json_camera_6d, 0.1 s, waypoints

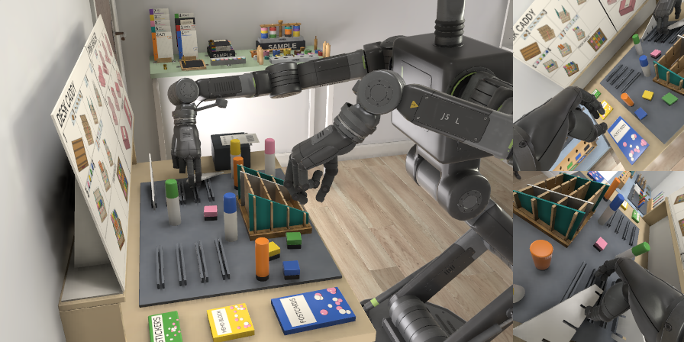R -170 9 1390, -2 81 59, 14 59 -80, 62, tips 15 8 125, 24 85 126, 6 85 126, -10 41 66, -21 39 60. L 98 42 909, 2 90 44, 100 1 -6, 14, tips 15 -32 125, 23 -62 125, 6 -61 126, -10 -40 66, -21 -39 59. Base. Camera 676, -2 -90 -44
{"right": {"position": [-0.170, 0.009, 1.390], "rotation": [0.989, -0.066, 0.130, 0.144, 0.586, -0.797], "gripper": 0.062, "thumb": [0.015, 0.008, 0.125], "index": [0.024, 0.085, 0.126], "middle": [0.006, 0.085, 0.126], "ring": [-0.010, 0.041, 0.066], "little": [-0.021, 0.039, 0.060]}, "left": {"position": [0.098, 0.042, 0.909], "rotation": [0.059, -0.439, 0.897, 0.998, 0.011, -0.061], "gripper": 0.014, "thumb": [0.015, -0.032, 0.125], "index": [0.023, -0.062, 0.125], "middle": [0.006, -0.061, 0.126], "ring": [-0.010, -0.040, 0.066], "little": [-0.021, -0.039, 0.059]}, "base": [0.000, 0.000, 0.000]}

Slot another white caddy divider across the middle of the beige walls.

{"right": {"position": [-0.169, 0.011, 1.389], "rotation": [0.984, -0.069, 0.165, 0.171, 0.639, -0.750], "gripper": 0.053, "thumb": [0.015, 0.014, 0.125], "index": [0.023, 0.082, 0.126], "middle": [0.006, 0.081, 0.125], "ring": [-0.010, 0.041, 0.065], "little": [-0.021, 0.039, 0.060]}, "left": {"position": [0.099, 0.042, 0.909], "rotation": [0.060, -0.439, 0.896, 0.998, 0.012, -0.061], "gripper": 0.014, "thumb": [0.015, -0.032, 0.125], "index": [0.023, -0.062, 0.125], "middle": [0.006, -0.061, 0.126], "ring": [-0.010, -0.040, 0.066], "little": [-0.021, -0.040, 0.059]}, "base": [0.000, 0.000, 0.000]}
